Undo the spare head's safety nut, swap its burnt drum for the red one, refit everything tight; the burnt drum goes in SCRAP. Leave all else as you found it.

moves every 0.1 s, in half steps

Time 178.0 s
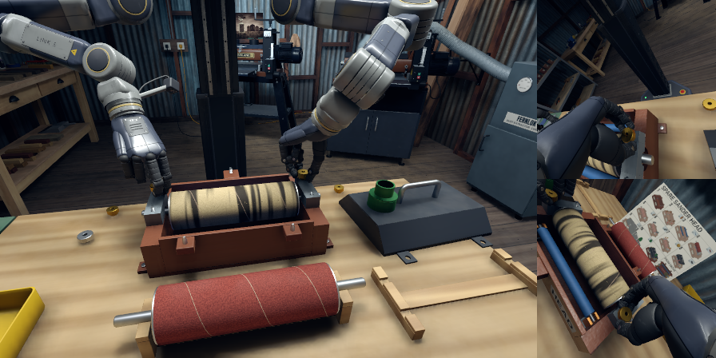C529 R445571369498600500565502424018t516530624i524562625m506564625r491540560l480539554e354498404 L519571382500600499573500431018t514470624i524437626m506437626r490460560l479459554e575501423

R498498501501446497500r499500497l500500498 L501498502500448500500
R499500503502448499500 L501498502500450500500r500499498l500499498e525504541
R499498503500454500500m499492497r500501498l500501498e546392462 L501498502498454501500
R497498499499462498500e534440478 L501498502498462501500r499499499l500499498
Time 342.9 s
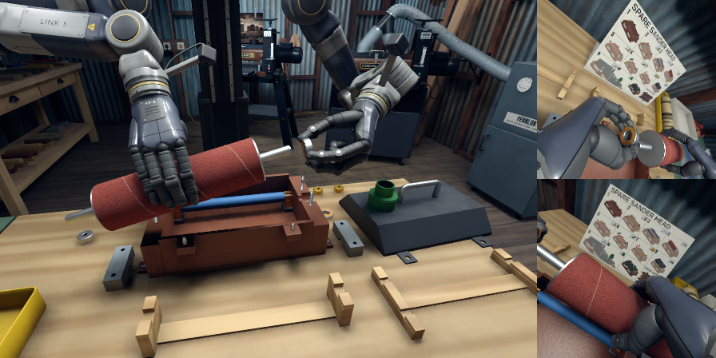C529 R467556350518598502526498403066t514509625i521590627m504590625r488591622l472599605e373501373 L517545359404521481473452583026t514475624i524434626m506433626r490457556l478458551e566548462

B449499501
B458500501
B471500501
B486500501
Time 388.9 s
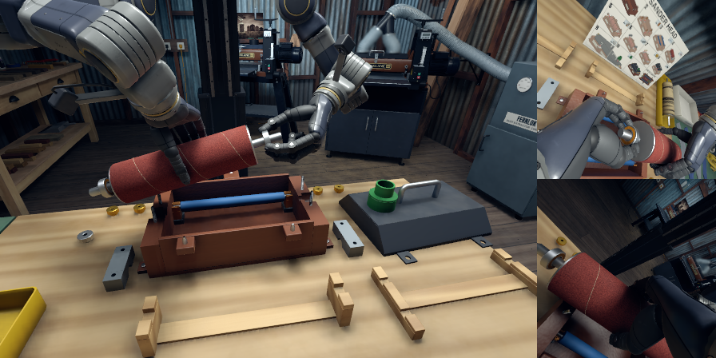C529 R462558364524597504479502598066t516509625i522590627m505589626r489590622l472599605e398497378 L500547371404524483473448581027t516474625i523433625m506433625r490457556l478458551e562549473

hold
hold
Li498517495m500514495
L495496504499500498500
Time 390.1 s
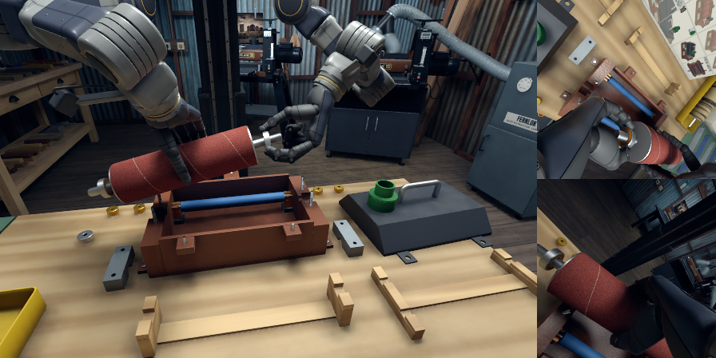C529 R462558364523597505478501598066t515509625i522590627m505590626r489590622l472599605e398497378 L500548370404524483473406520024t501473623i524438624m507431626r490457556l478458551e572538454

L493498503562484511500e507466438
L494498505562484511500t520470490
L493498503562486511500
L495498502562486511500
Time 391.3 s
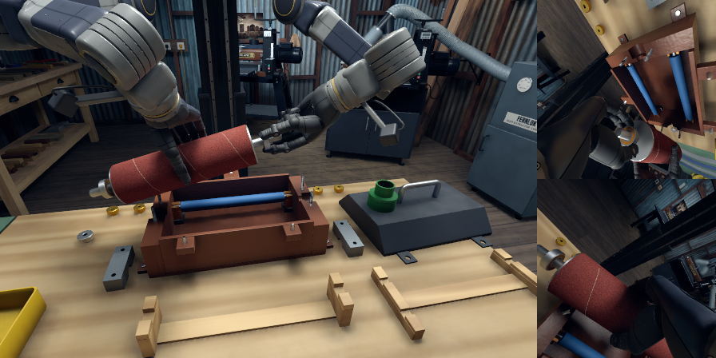C529 R462558364523597505479500598066t516509625i521590627m505590626r489590622l472599605e398497378 L500547371404524483495430428026t515475625i525434625m506433625r490457556l478458551e570528432

L499498503t505483496i498509498m500508498
L502498504t499500500i500501500m500500501
L503498503t500501500i500499500m500498500
L503498503500500500500t500502500i500497500m500497500
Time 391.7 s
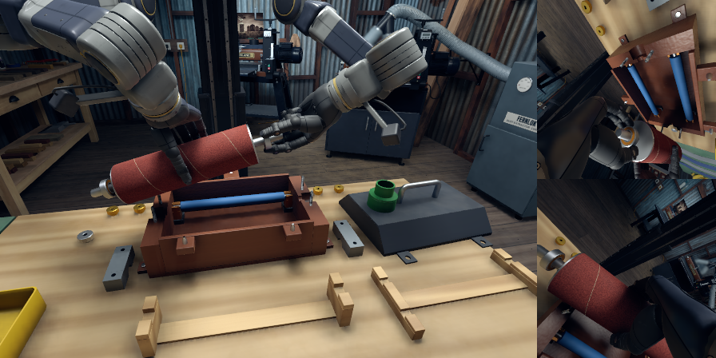C529 R463558364524597505479501598066t515509625i521590627m504590626r488590622l472599605e398497378 L500547371404524483495430428031t514477625i525432626m506431626r490457556l478458551e570528433

Lt501503499i500496499m500497499
L502496505497500499500t501508499i500492499m500493499r500501502l500501501
L511494506483504497500t501508500i499490500m500490499r500500504l501502505
L525492506467508495500i499493501m500492500r500501504l500501503
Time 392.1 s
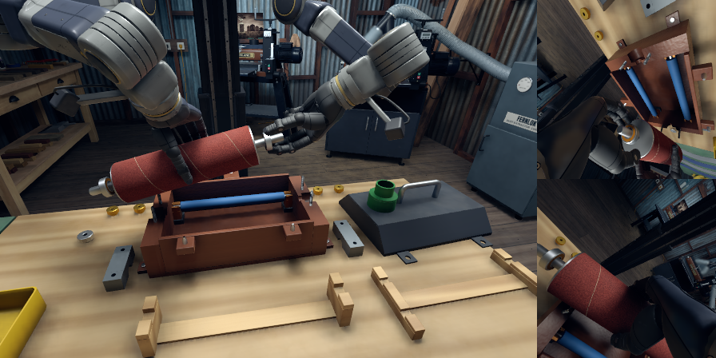C529 R463558364524597504479501598066t514509625i521590627m504590626r488590622l472599605e398497378 L502547371404524483492425435047t515484624i524423625m506422625r490458559l478460554e571528434

Rt501550484r500491499 L535490510446514492500t500502500i499498500m500498500l501502505
L543488512426518487500r501503504l501501504e526508558
L543486512419520486500t500499500i500501500m500502500l501501504e522516569
L538486511416520485500r500501504e511526574
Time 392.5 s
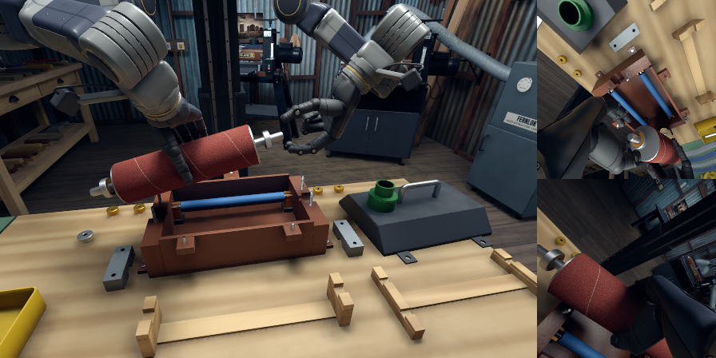C529 R463558364524597504478501598066t514509625i521590627m504590626r488590621l472599605e398497378 L512544373404524483479403485048t515485624i524422625m506422625r491460564l479461559e575530446

L535488510416520485500e499538580
R499492503500502500500 L535490510416522485500e484544582
R499490503503518503500 L536490508416522485500r500500501e467550583
R500490504508540507500t502550484r500490500 L536492506416520485500e451554577
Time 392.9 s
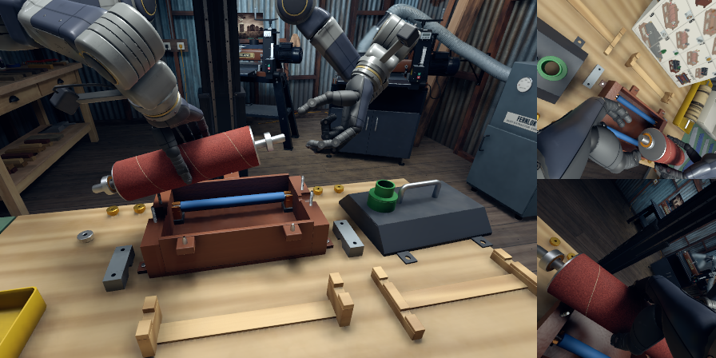C529 R463557364522597504488499599066t514509625i521590627m504590626r488591621l472599605e398498378 L520542374404524483471418549047t515484624i524422625m506422625r490460566l479461559e572540465

R499490507512564512500e469508510 L536494506416520485500e438556567
R499490507513574514500e458512514 L533496505424520486500
R500490504508550507500e471522513 L519498503452512491500
R500492504503518501500e493534508 L505498502482504495500
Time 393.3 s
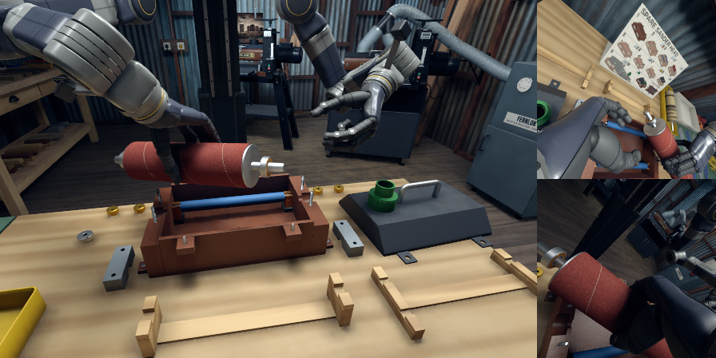C529 R463557365516599503529492595066t516509625i521590626m504589626r488590621l472599605e390501380 L526542374404524483473450582047t515484624i524422625m506422625r490460566l479461559e560550477

R499492503e505542506
Re509546509
R500490504502520504500 L510500502481506497500t500508500i500491500m500492500
R501492506507558510500 L530502499448514493500t500517500i500483500m500483500
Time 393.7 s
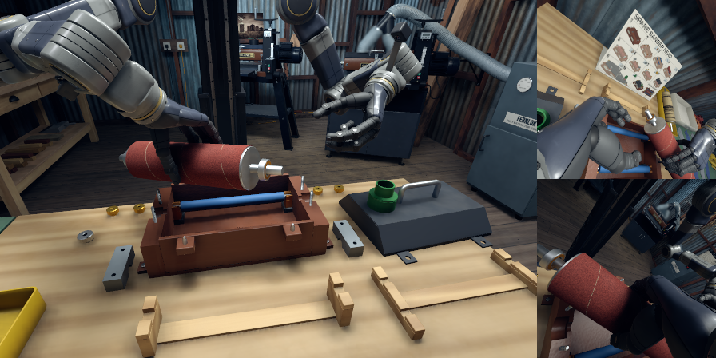C529 R463558364514599503541492591066t515509625i521590627m504589626r488590621l472599605e390510383 L528542374404524484475461588056t515488624i524418626m506418625r490460566l479461559e558551477

R502490505508584514500e451532533 L540502497443516480500t500523499i500480500m500477500
R503490507507592516500e447528537 L533500496468512462500
R505490506505594515500e444512536 L525500493490506449500i500492500
R508490507502594514500e447498533 L521500493500504445500t500503500i500495500
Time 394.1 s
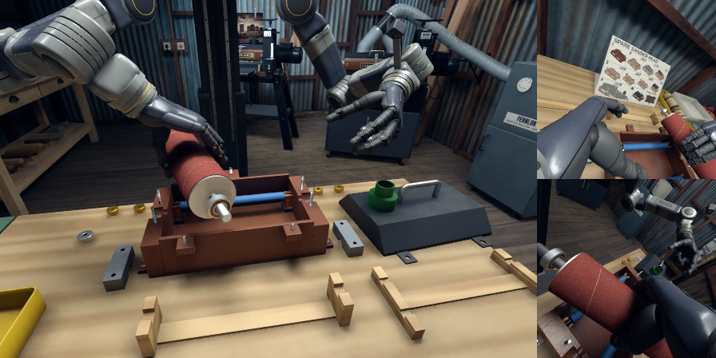C529 R464558365502600501591497542066t515509625i521590626m504590626r488590621l472599605e378516391 L536544372414548485476488596095t515508624i524398626m506398625r490460566l479461559e560550477

R517490508500592511500e457494526 L517498494502504446500
R526492510500588504500e471492518 L514498496504502450500
R531494510500586500500e491526519 L511500495504502450500
R531492510499588498500e521576528 L510502493506504449500
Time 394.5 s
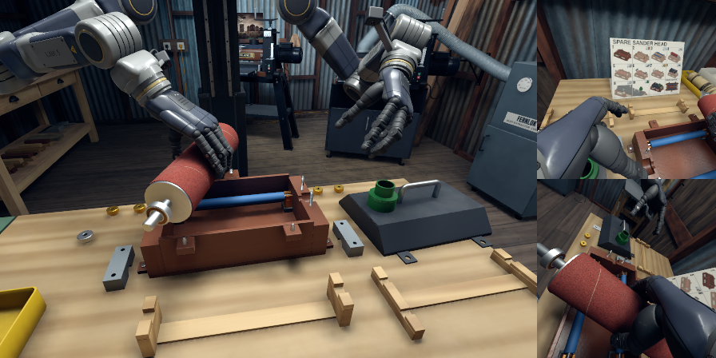C529 R469558367499600502597501477066t515509625i521590626m504590626r488590621l472599605e372517396 L540545370439578489475494597096t515509624i524399626m506398625r490460566l479461559e572540473

R530492508499592498500e544588524 L508502494506506449500
R527492507497592499500 L511502495506506449500
R527494507498592501500 L511502495506506449500
R530498508500594500500 L512504492507506448500e531446453
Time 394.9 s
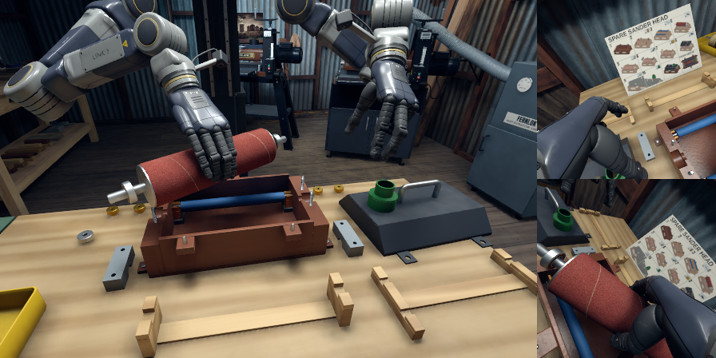C529 R476558368501600502559501419066t515509625i521590626m504590626r488590621l472599605e383531398 L544547368473596495478498598096t515509624i524399626m506398625r490460566l479461559e580530465

R534506507498590501500 L512504492506506451500e526446451
R539526509498562501500 L512504492506506460500
R538542511498532501500 L509504496505504472500
R522546510499514503500 L504500500502502484500
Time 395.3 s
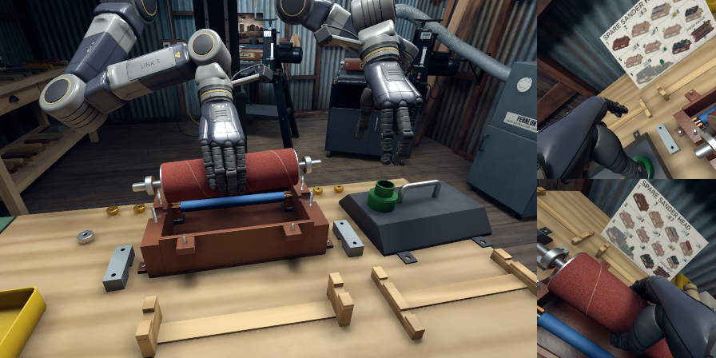C529 R484567369502600501523500403066t515509625i521590626m504590626r488590621l472599605e400537395 L548548367500600500482500598096t515509624i524399626m506398625r490460566l479461559e584521456

R504536505
R496516502
Rt503550484
hold
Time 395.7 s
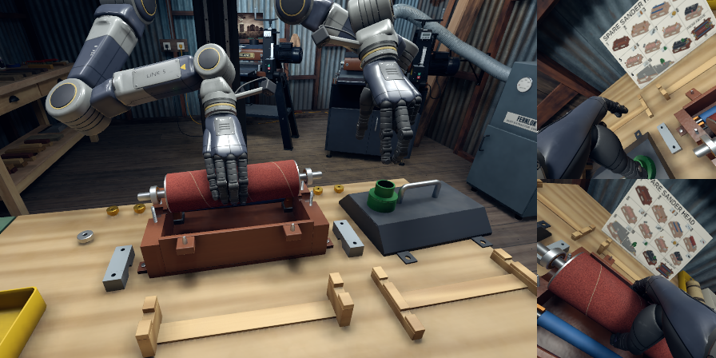C529 R484571369501600501522501402066t515509625i521590626m504590626r488590621l472599605e401539397 L548548367501600500482500598096t515509624i524399626m506398625r490460566l479461559e584520456

R499490503
hold
hold
L495498504
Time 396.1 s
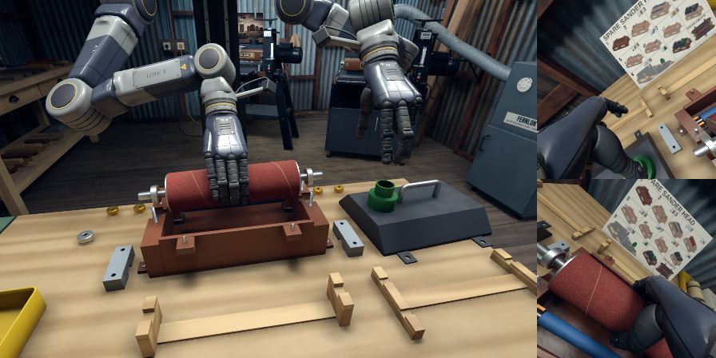C529 R484571369501600501522500402066t516509625i521590626m504589626r488590621l472599605e401539397 L548548367500600500482500598096t515509624i524399626m506398625r490460566l479461559e584520456

hold
hold
R498494501
R498508501499500503500
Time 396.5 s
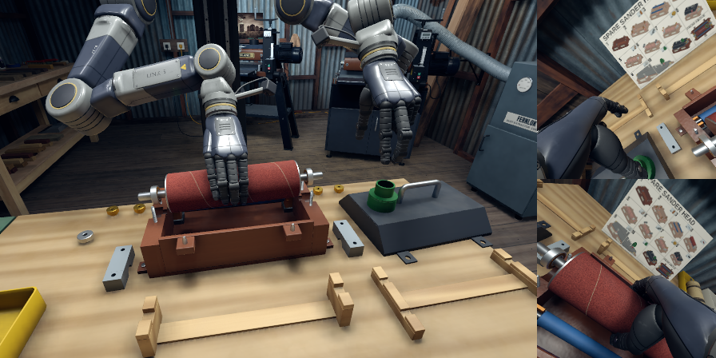C529 R484572369501600501522500402066t516509625i521590626m504589626r488590621l472599605e401539397 L547548367500600500482500598096t515509624i524399626m506398625r490460566l479461559e584520456

R496522500497500503500
R496524502497500503500e497502503
R496520502497500503500e498500501
R498514501e499502503
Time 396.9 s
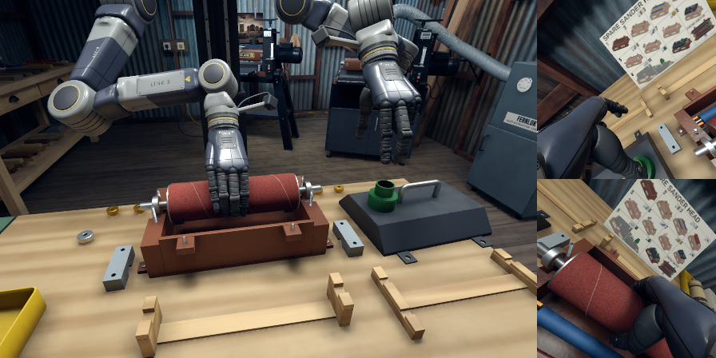C529 R484578369498600499522500403066t516509625i521590626m504589626r488590621l472599605e401540398 L547548367500600500482500598096t515509624i524399626m506398625r490460566l479461559e584520456

R496512502e497504503
R499510503e497504503
R499516503t500539491i500483500m501485497r500493500e499504503
R497510503500500500500t500514499i500494500m500495499r500498500
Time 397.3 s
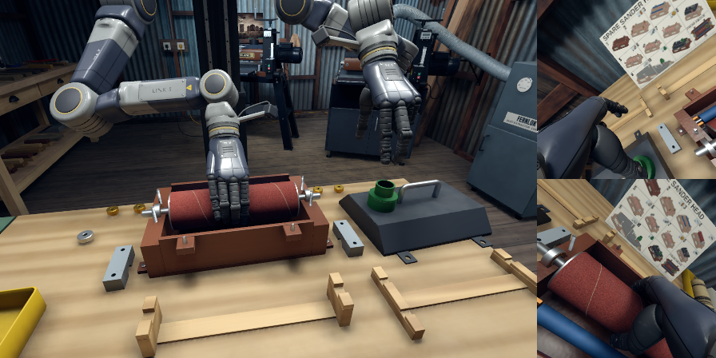C529 R484582368499600499522499403066t516509625i521590626m504589625r488590621l472599605e400542400 L547548367500600500482500598096t515509624i524399626m506398625r490460566l479461559e584520456

Rt500499500i500501500m500501500r500501500l500501500
Rt500498500i500502501m500502501r500502500l500502499
Rt500497500i500503501m500503501r500503500l500503499
Rt500497499i500503500m500504500r500504500
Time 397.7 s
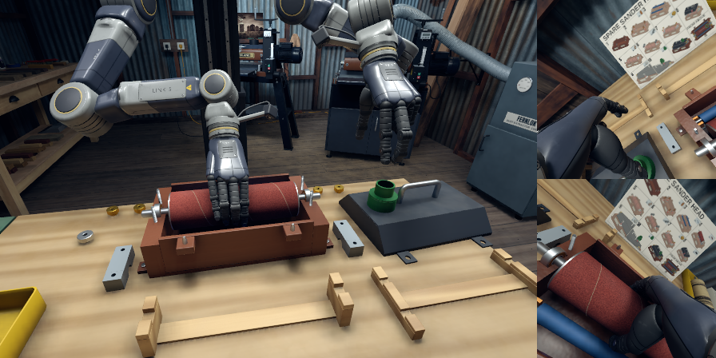C529 R484582368498600499522499403074t516505625i521595627m504593626r488593621l472601604e400542400 L547548367500600500482500598096t515509624i524399626m506398625r490460566l479461559e584520456

Rt500486499i500509498m500511500r500511500l500503498
Ri500511497m500509499r500509500
Rt499492500i500510497m500504499r500504500l500502499
Ri500503499m500497499r500497500
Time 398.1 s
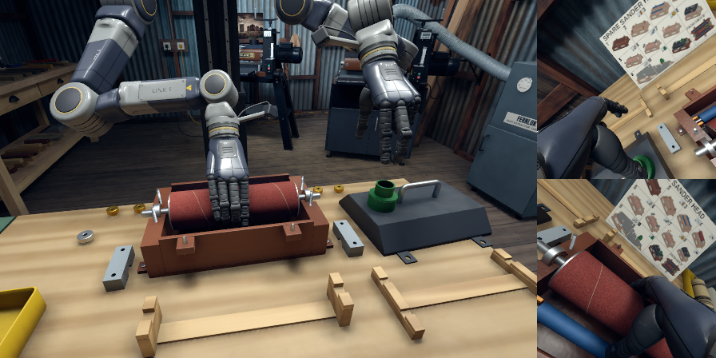C529 R484583369498600499522499403096t515493624i521607624m504601625r488602622l472604602e400542400 L547548367500600500482500598096t515509624i524399626m506398625r490460566l479461559e584521456

R498496501t499502501r500497500
R498484501i500497501
R498468501i500496501l500499501
R498450501i500495501l500497502
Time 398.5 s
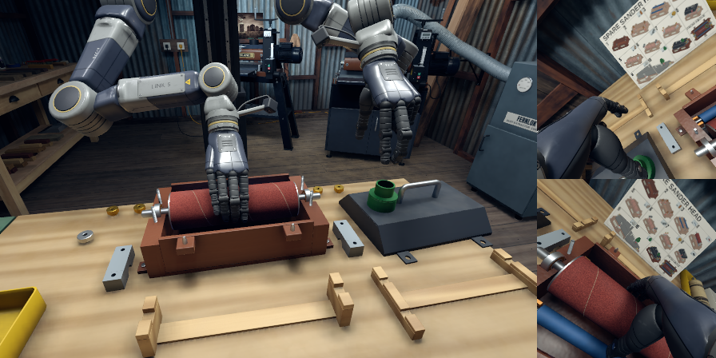C529 R484578369498600499522500403091t515495625i521603625m504598625r488599621l472603603e401541399 L547548367500600500482500598096t515509624i524399626m506398625r490460566l479461559e584520456

R498434501t500498500i500498501m500503501r500503500l500498501e509476476
R498426501m500503500l500498501e511472471
R499428503e514474474
R499444503i500499500e512478479
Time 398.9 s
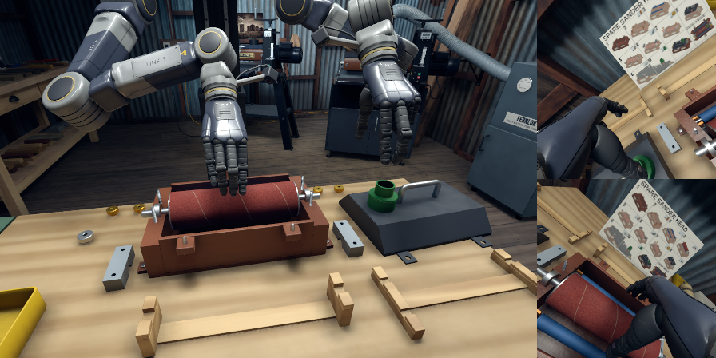C529 R484563369498600499522499403094t515493624i521602625m504601625r488602622l473599605e403536393 L547548367500600500482500598096t515509624i524399626m506398625r490460566l479461559e584520456

R499462503
R498480501
hold
hold
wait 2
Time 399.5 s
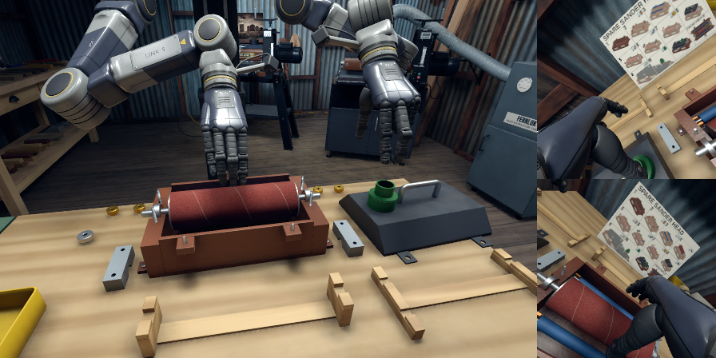C529 R484559369498600499522500403094t515493624i521601625m504601625r488602622l473599605e404534391 L547548367500600500482500598096t515509624i524399626m506398625r490460566l479461559e584520456

hold
R496500500
hold
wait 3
Rt501499500i501501500m500501501r500492501l500501500
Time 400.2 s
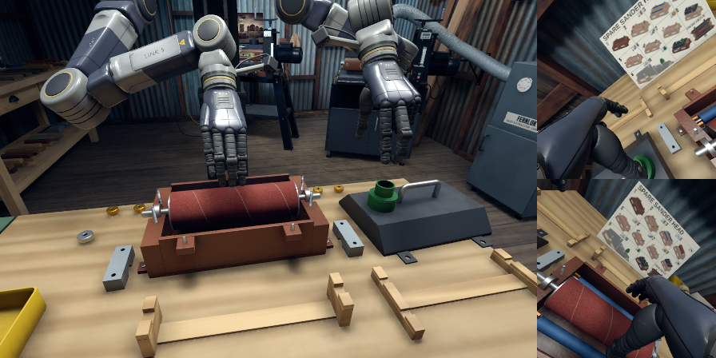C529 R484559368498600499522500403094t515493624i521601625m504601625r488602622l473599605e404534392 L547548367500600500482500598096t515509624i524399626m506398625r490460566l479461559e584520456

Rt501497499i502503499m501503500r500464494l501481505
Rt500496499i502504499m502504500r501444472l505451495
Rt500496499i502503499m502504500r503451448l507442469
Rl504463451
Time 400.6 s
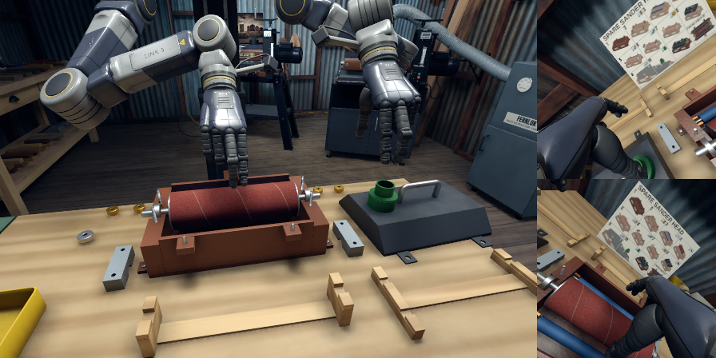C529 R484559368498600499522500403096t515488623i523605624m506606625r489541582l479541588e404534392 L547548367500600500482500598096t515509624i524399626m506398625r490460566l479461559e584520456

Rr500496476l502488464
Rr500500495l499501483
Rr500500498l500501496
R488498497t500504501i500495502m500498500r501500496l500501497 L495502502
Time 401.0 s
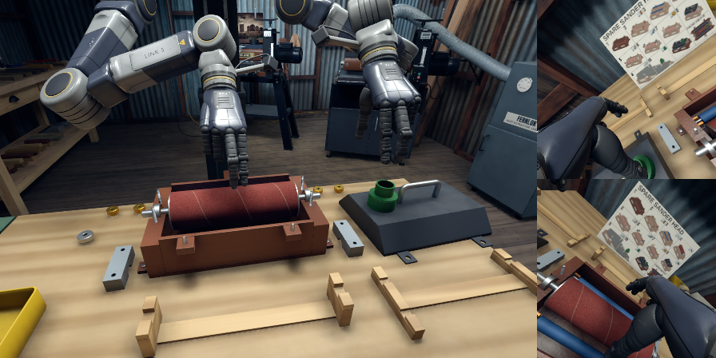C529 R483559368498600499523499403096t515488623i524605624m506606626r490540569l478539561e404534392 L547548367500600500482500598096t515509624i524399626m506398625r490460566l479461559e584520456

R471498489t500516504i500489503m500492501l501500497 L491508500
R444498477t500505501i500495501m500497500l501500499 L483518497
R416498463t500498499i500502499e423502528 L478530495
R395498453502502499500t500493498e407500537 L476542491
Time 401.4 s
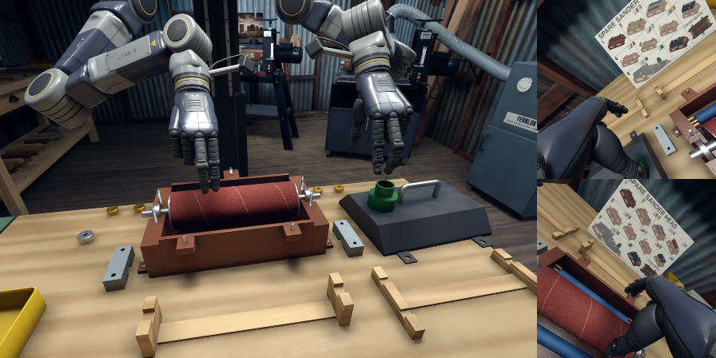C529 R469559362498600499522500403093t515494624i524601625m506603626r490540566l479539559e393535395 L544554366500600500482500598096t515509624i524399626m506398625r490460566l479461559e583523455

R385496449e408500548 L475554489
R385498449501502497500i500501500e415500556 L480562489
R385502449e425498558 L484568490
R394518449500502500500e440500558 L489570490
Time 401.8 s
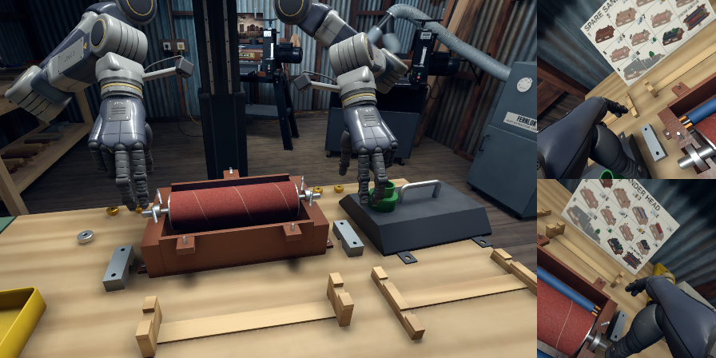C529 R444560349500600500521500402096t515491624i524603625m506603626r490540566l479539560e374535407 L540568363500600500482500598096t515509624i524399626m506398625r490460566l479461559e579529454

R413542454500502500500e461508555 L494568492
R440572464500502500500e482520548 L499562494
R465594472e500530539 L502552495499500503500
R485590482500502500500e511528528 L501538497
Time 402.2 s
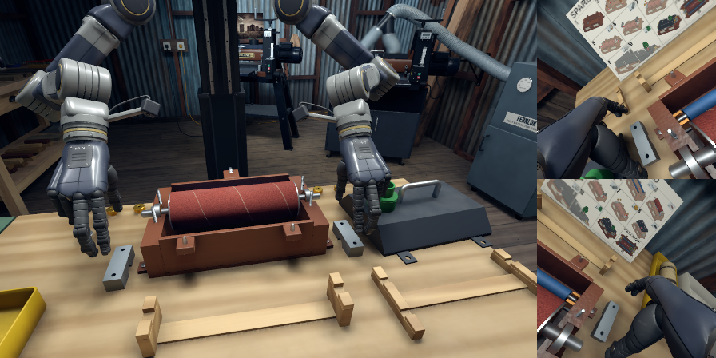C529 R433577342500600501520501402096t515490624i524603625m506603626r490540566l479539560e369538418 L540581361499600500482500598096t515509624i524399626m506398625r490460566l479461559e575534455

R499566492e512520517 L502526499500500500500
R501538497e508512507 L502514499
R500514500 L498504501
hold
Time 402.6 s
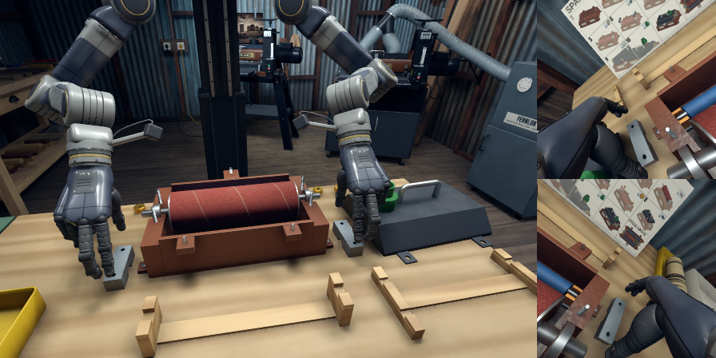C529 R433584341500600501519501402096t515490624i524603625m506603626r490540566l479539560e371541421 L540584360500600500482500598096t515509624i524399626m506398625r490460566l479461559e574536456

L499498503
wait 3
R501498502 L503498501
hold
R501498502
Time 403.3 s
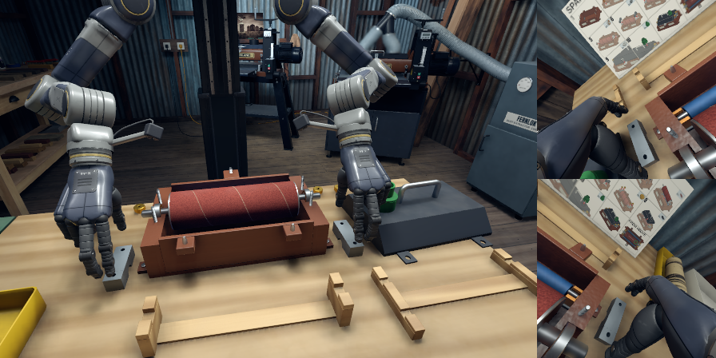C529 R433584341500600501519501402096t515490624i524603625m506603626r490540566l479539560e371541420 L540584360500600500482500598096t515509624i524399626m506398625r490460566l479461559e574536456

R501498502
hold
R499500503 L498502501
R499510503 L498512501
R499524503 L499522503
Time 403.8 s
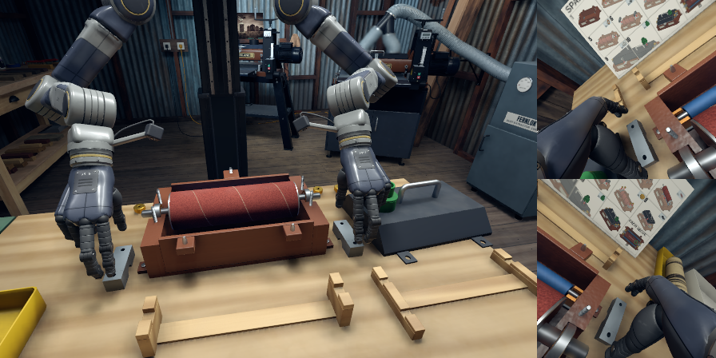C529 R433585341500600501519501402096t515490624i524603625m506603626r490540566l479539560e371542421 L540585360500600500482500598096t515509624i524399626m506398625r490460566l479461559e574536456

R499532503497500499500 L500530504
R499534503t500507501i500495500m500497500 L501534502t500494500i500501499m500504500
R499532503t500508501i500494500m500496500 L501534502i500502499m500505500
R498526501i500495500m500496500 L499526503499500498500t500494500i500501499m500505500e496504500
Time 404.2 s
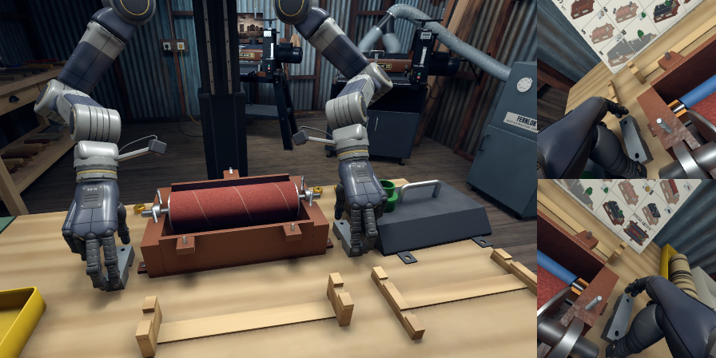C529 R433592341500600500519500402088t515496625i524598625m506601626r490540566l479539560e373545424 L540592360500600500482500598087t515504624i524403627m506401625r490460566l479461559e572539457

R501514502t500504500i500495500m500496500 L499514503t500494500m500505500
Rt500503500i500495500m500496500 L499504503t500498500i500493498m500505500
R499500503t500499500i500499500m500496500 Lm500505500
Ri500501500m500495500 Lm500505500
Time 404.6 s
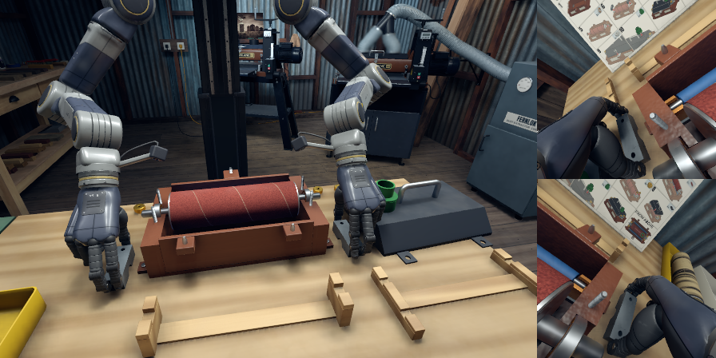C529 R433594341500600500519500402082t515498624i524595625m506596626r490540566l479539560e373545424 L540594361500600500482500598085t515502624i523399626m506405625r490460566l479461559e572539457

Lt500489501i500501500m500504500
Rt500504501i500497501m500499500 Lt500480501i500506502m500507500r500500497l500500498
R501496502t500514501i500492501m500496500r500500498l500501498 L499496503t501473500i500509502m500511500
R501482502t500522501i499489501m500491500r500500497l500500497 L501482502m500512500r500500497l501500497
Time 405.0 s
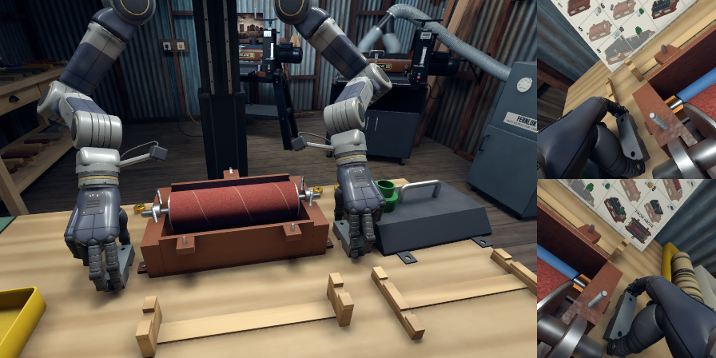C529 R433594341500600500519500402081t515498625i524594626m506595625r490540566l479539559e373545424 L540594361500600500482500598081t515499624i523402627m506405625r490460564l479461558e572539457

R500462500t501523500i499488500m500489499e492486486 L500462500m500515499r500500497
R498434501r500500497l501500497e486478478 L500434500t500478499r500500497l501499498
R499410503500502500500r500500497e482472471 L499410503r500500497l500500498
R500396504l501501498e484466464 L498394505
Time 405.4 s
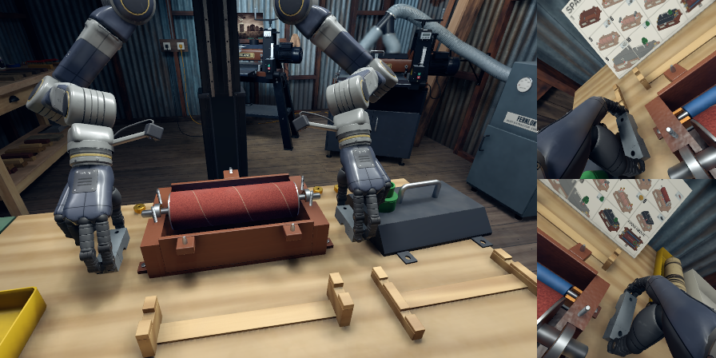C529 R433581340500600500519500402079t515500625i524594625m506594625r490540562l479539555e370541420 L540581360500600500482500598080t515498624i523402627m506405625r490460560l479460555e575535455

R504392509r500500497l500500498e486462460 L493390508r500499497l500500498
R515406524e493468466 L477406517
R528426542r500500497l500500498e501480473 L459428530
R540454563e508496483 L437454546r500499499l500499498
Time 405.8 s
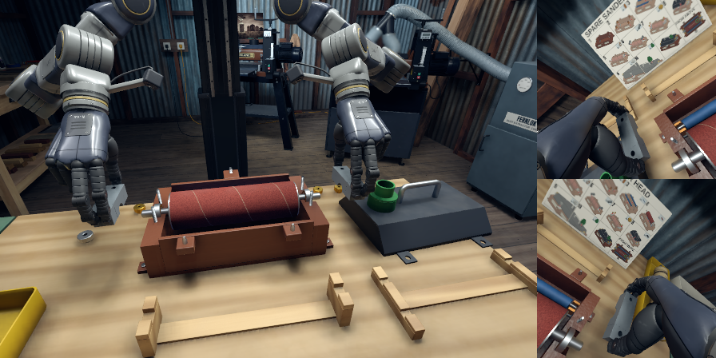C529 R436561345500600499519499402079t515500625i524594625m506594625r491540559l479539553e369535414 L535561364500600500482500598080t515498624i523402627m506405625r490460558l479460553e579528450

R548478577e516510491 L426478555
R542498569r499501499l500501499e519516498 L434498547
R531510550e514516502 L452512535r499499499l500499499
R518522529e509514509 L471522519
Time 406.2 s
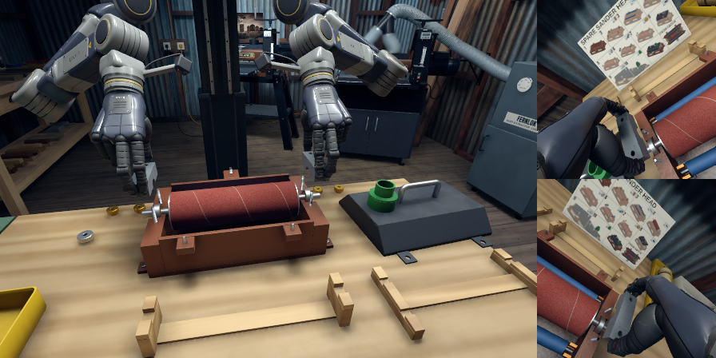C529 R445559359500600499518499402079t515500625i524593625m506594625r490541557l479540552e372537413 L522560374501600500482500598080t515498624i523402627m506405625r490459557l478459551e576530447

R508526514r500501499l500501499e503512512 L487528510
R502518505e501506508 L495518504r500499499
Re501502502
Rt500521500r500502499 L499498503
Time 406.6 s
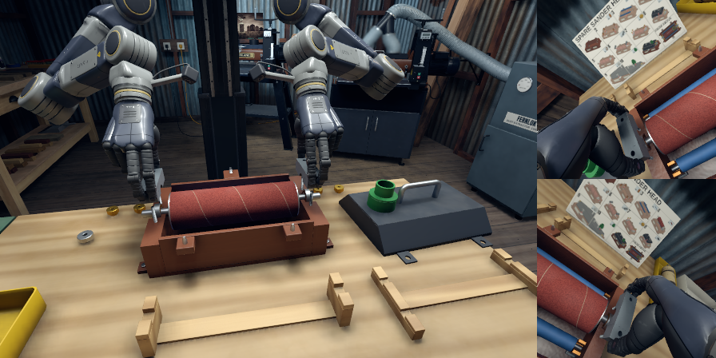C529 R446563361500600500519500402079t515500625i524593625m506594625r490542556l478541551e372539415 L520564375500600500482500598080t515498624i523402627m506405625r490457556l478458551e575532448

hold
R501500502 L499500503
R501508502500502500500 L500506504
R499516503 L501514506
R499518503 L500518504
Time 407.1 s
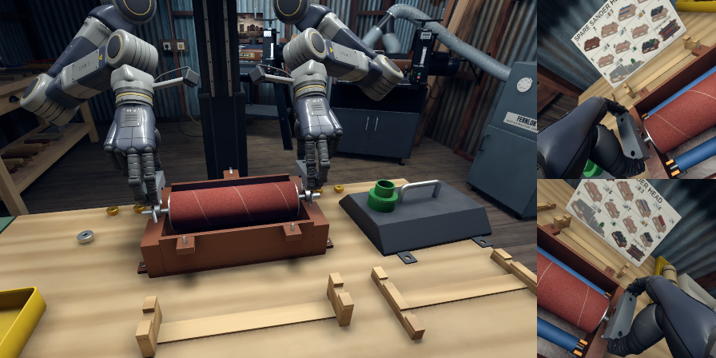C529 R446565361500600500518500402079t515500625i524593625m506594625r490543556l478541551e373540416 L520565375500600500482500598080t515498624i523402627m506405625r490457556l478458551e575533450

R499516503 L498518505
R499518503 L499518503
R499520503 L499520503
R501524502 L499522503
